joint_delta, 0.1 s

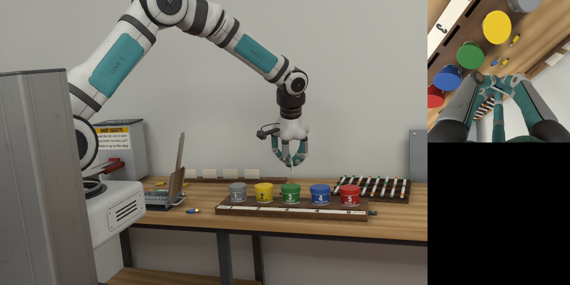R joints 37 37 88 22 48 -45, 613 -328 126, 30 13 -95, 95 -12 28, 9, tips 0 -12 145, 6 -3 142, 8 8 144, -8 10 144, -13 -2 145. Torso joints 683. Base. Camera -590 -599 427, 91 38 -18, 37 -92 -9

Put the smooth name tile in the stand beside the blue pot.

R528495509486513309491t500508496i492504494m491491492r508490492l514502492 B500500500
